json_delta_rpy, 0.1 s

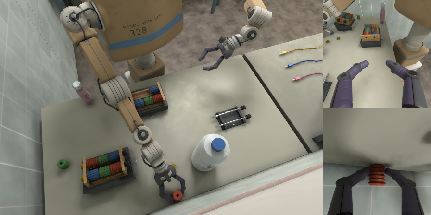R 721 -273 18, 77 1 -64, -1 100 0, 34, tips 0 -25 146, 0 25 146. L 309 168 160, -21 -81 -54, -97 25 0, 40, tips 0 29 146, 0 -28 147. Base. Camera 702 -334 882, -37 24 -90, 55 84 0

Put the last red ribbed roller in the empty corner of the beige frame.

{"right": {"position": {"x": -0.1, "y": 0.0, "z": 1.5}, "grip": 0.15}}
